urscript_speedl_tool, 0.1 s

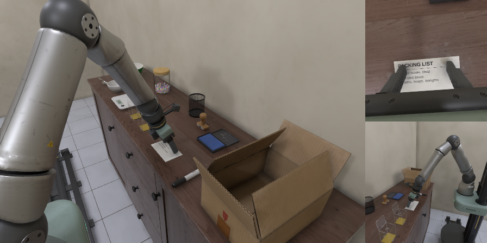R -60 546 713, 29 94 18, 53 0 -85, 74. Camera 1363, -1 52 85, 100 1 0

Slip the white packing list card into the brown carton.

speedl(in_tool([-0.042, -0.004, -0.005, 0.07, 0.00, -0.17]), a=5)
rq_move(83)
